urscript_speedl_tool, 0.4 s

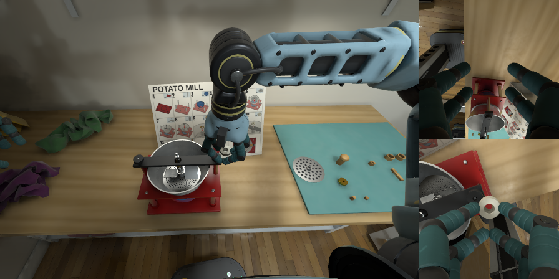R 35 321 231, 1 100 0, 96 -1 -27, 21, tips 19 -18 131, 19 19 131, -19 7 127, -19 -7 127. L -444 284 205, 17 98 3, -16 0 99, 45, tips 18 30 131, 19 -31 131, -19 -30 131, -19 30 131. Base. Camera 1410, 0 76 65, 100 0 0

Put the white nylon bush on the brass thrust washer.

speedl(in_tool([-0.045, -0.223, -0.038, 0.00, -0.01, -0.58]), a=5) # right
rq_move(241) # right
set_thumb([0.000, 0.000, 0.000]) # right
set_index([0.000, 0.000, 0.000]) # right
set_middle([0.000, 0.000, 0.000]) # right
set_ring([0.000, 0.000, 0.000]) # right
speedl(in_tool([0.001, 0.000, 0.000, 0.00, 0.00, 0.00]), a=5) # left
rq_move(153) # left
set_thumb([0.000, 0.000, 0.000]) # left
set_index([0.000, 0.000, 0.000]) # left
set_middle([0.000, 0.000, 0.000]) # left
set_ring([0.000, 0.000, 0.000]) # left
set_base([0.000, 0.000, 0.000])
